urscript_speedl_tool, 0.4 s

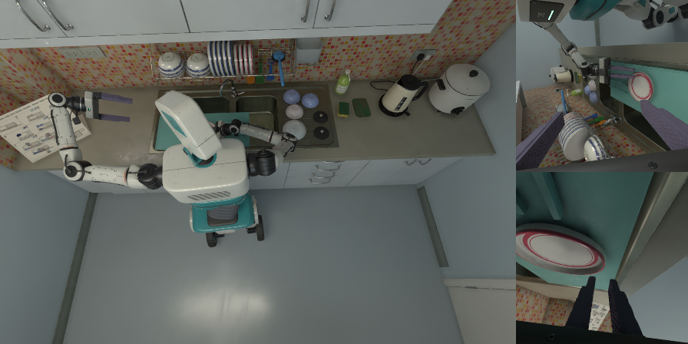R -352 1289 762, -82 57 4, -4 0 -100, 22. L -629 952 721, 84 50 18, -49 86 -11, 128. Base. Camera 1350, -2 92 39, 100 2 0

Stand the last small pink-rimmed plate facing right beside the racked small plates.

speedl(in_tool([0.042, 0.000, 0.063, 0.00, 0.00, 0.00]), a=5) # right
rq_move(210) # right
speedl(in_tool([0.000, 0.000, 0.000, 0.00, 0.00, 0.00]), a=5) # left
rq_move(0) # left
set_base([0.000, 0.000, 0.000])
